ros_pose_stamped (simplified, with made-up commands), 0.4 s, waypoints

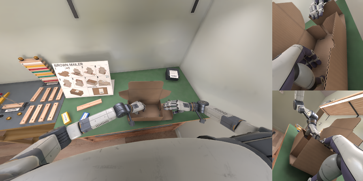R 357 -303 54, 15 68 -71, 15 70 70, 96, tips 15 -12 123, 21 106 124, 4 106 125, -12 107 121, -28 102 103. L 395 -88 23, 8 -20 -98, -37 90 -21, 30, tips 15 -25 124, 21 -69 126, 4 -69 126, -12 -70 122, -28 -72 109. Base. Head -9 54. Camera 120 -10 705, 58 -9 -81, -15 -99 0
right_pose: {position: {x: 0.3569, y: -0.3026, z: 0.0541}, orientation: {x: 0.099, y: 0.920, z: 0.376, w: 0.041}}
right_gripper: {position: 0.0960}
right_thumb: {thumb_x: 0.0148, thumb_y: -0.0123, thumb_z: 0.1229}
right_index: {index_x: 0.0211, index_y: 0.1058, index_z: 0.1242}
right_middle: {middle_x: 0.0039, middle_y: 0.1059, middle_z: 0.1252}
right_ring: {ring_x: -0.0123, ring_y: 0.1069, ring_z: 0.1215}
right_little: {little_x: -0.0280, little_y: 0.1021, little_z: 0.1035}
left_pose: {position: {x: 0.3951, y: -0.0882, z: 0.0228}, orientation: {x: -0.193, y: 0.975, z: -0.105, w: 0.020}}
left_gripper: {position: 0.0298}
left_thumb: {thumb_x: 0.0149, thumb_y: -0.0246, thumb_z: 0.1244}
left_index: {index_x: 0.0212, index_y: -0.0693, index_z: 0.1255}
left_middle: {middle_x: 0.0037, middle_y: -0.0694, middle_z: 0.1257}
left_ring: {ring_x: -0.0121, ring_y: -0.0695, ring_z: 0.1217}
left_little: {little_x: -0.0278, little_y: -0.0719, little_z: 0.1094}
base: {forward: 0.0000, left: 0.0000, turn_left: 0.000}
head: {pan: -0.150, tilt: 0.950}

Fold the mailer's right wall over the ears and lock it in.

right_pose: {position: {x: 0.3614, y: -0.2786, z: 0.0659}, orientation: {x: 0.100, y: 0.919, z: 0.379, w: 0.040}}
right_thumb: {thumb_x: 0.0152, thumb_y: -0.0120, thumb_z: 0.1233}
right_index: {index_x: 0.0213, index_y: 0.1050, index_z: 0.1245}
right_middle: {middle_x: 0.0039, middle_y: 0.1059, middle_z: 0.1253}
right_ring: {ring_x: -0.0125, ring_y: 0.1067, ring_z: 0.1214}
right_little: {little_x: -0.0285, little_y: 0.1041, little_z: 0.1023}
left_pose: {position: {x: 0.3941, y: -0.0868, z: 0.0156}, orientation: {x: -0.186, y: 0.976, z: -0.107, w: 0.022}}
left_gripper: {position: 0.0379}
left_thumb: {thumb_x: 0.0160, thumb_y: -0.0167, thumb_z: 0.1259}
left_index: {index_x: 0.0213, index_y: -0.0699, index_z: 0.1253}
left_ring: {ring_x: -0.0121, ring_y: -0.0696, ring_z: 0.1216}
left_little: {little_x: -0.0278, little_y: -0.0723, little_z: 0.1094}
base: {forward: -0.0001, left: -0.0002, turn_left: 0.001}
head: {pan: -0.149, tilt: 0.948}
